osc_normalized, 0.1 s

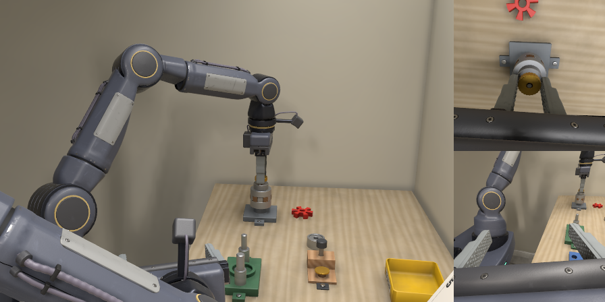R 353 -61 203, -38 92 -12, 92 39 2, 110. L 416 572 109, 1 0 -100, 1 -100 0, 31. Base. Camera 550 -707 560, -16 94 -29, 99 17 0

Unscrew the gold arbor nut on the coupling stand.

[0.000, 0.000, 0.000, 0.000, 0.000, 0.000, -1.00, 0.000, 0.000, 0.000, 0.001, 0.001, 0.015, 0.18, 0.000, 0.000, 0.000]
